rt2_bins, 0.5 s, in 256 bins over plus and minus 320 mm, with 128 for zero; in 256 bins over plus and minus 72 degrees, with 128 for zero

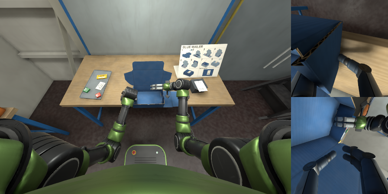R 574 -59 938, 18 92 -34, -50 38 78, 15, tips 0 -16 145, 12 16 146, -12 15 146. L 533 111 825, 38 -24 -90, 1 97 -25, 3, tips 0 3 142, 12 -17 145, -12 -18 145. Base. Head 0 58. Camera 103 -1 1556, 53 0 -85, 0 -100 0

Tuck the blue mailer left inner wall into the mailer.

0 132 176 127 124 140 125 225 128 128 128 128 128 128 128 128 128 128 128 128 128 128 128 255 128 128 128 128 128 128 128 128 128 128 128 128 128 128
